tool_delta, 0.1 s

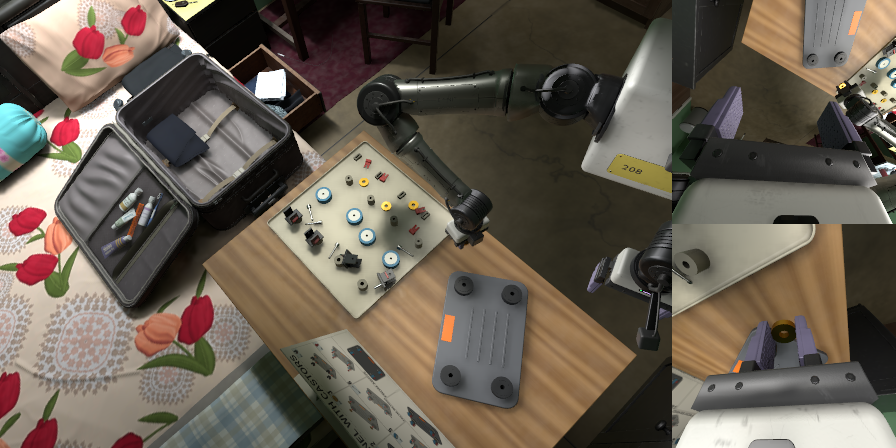R 161 1209 515, -1 100 0, 89 0 46, 28. L 364 833 238, 0 100 0, -88 0 48, 94. Base. Camera 1299, -14 89 43, 99 15 0

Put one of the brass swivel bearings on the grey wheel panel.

R439510498500500498472 L500500500 B500500500
